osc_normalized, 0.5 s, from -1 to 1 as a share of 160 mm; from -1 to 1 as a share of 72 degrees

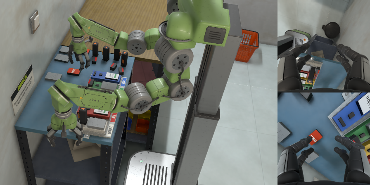R 548 -167 88, -1 1 -100, -79 62 1, 60, tips 19 -38 147, 18 38 147, -18 38 147, -18 -38 146. L 442 406 164, 0 0 -100, 96 27 0, 76, tips 18 46 146, 18 -46 147, -18 -46 147, -18 46 147. Base. Camera 127 1241 1226, 5 -74 -67, -99 -14 9

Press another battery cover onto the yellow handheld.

[0.588, -0.593, -0.150, 0.000, -0.001, -0.587, 0.04, 0.000, 0.000, 0.000, 0.000, 0.000, 0.000, 0.000, 0.000, 0.000, 0.000, 0.000, 0.000, -0.001, -0.002, 0.002, 0.000, 0.000, 0.000, -0.22, 0.000, 0.000, 0.000, 0.000, 0.000, 0.000, 0.000, 0.000, 0.000, 0.000, 0.000, 0.000, 0.000, 0.000, 0.000]
